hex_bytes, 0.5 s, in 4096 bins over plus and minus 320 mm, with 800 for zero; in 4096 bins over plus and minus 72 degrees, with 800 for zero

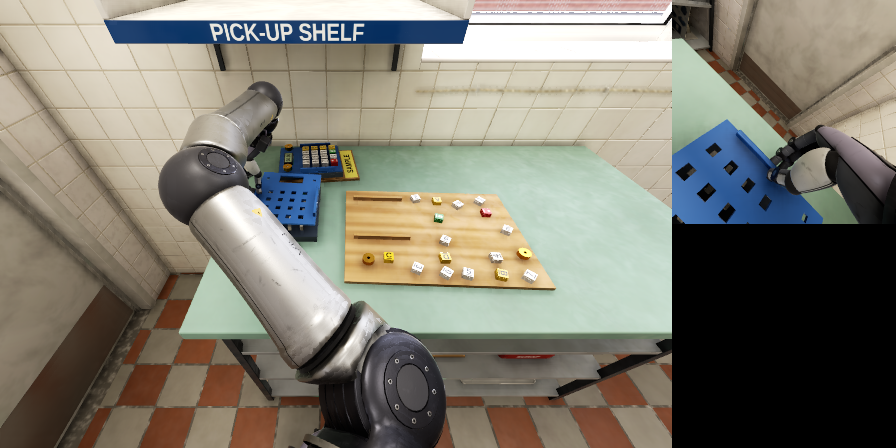R -192 381 499, 24 96 -12, -97 24 1, 1, tips 12 31 104, 19 45 105, 5 45 104, -8 34 49. Base. Head -67 45. Camera 464, 0 70 71, 100 0 0

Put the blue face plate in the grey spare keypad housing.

6C38368418137F57D4FFF80080080080080080080080080080080D7F1800800800800800
